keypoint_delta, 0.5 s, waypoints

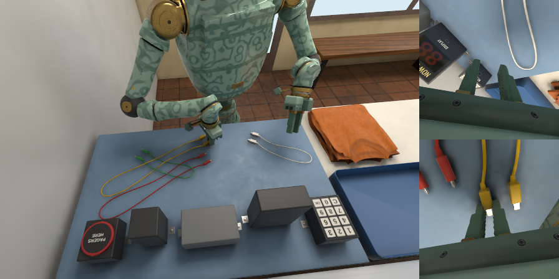R -11 695 503, 0 100 1, -53 -1 85, 13. L 298 574 464, -12 77 -63, 78 46 42, 30. Base. Camera 709, -2 80 59, 100 2 0

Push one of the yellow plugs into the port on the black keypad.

R505484494487501520503499499 L500500500 B500500500
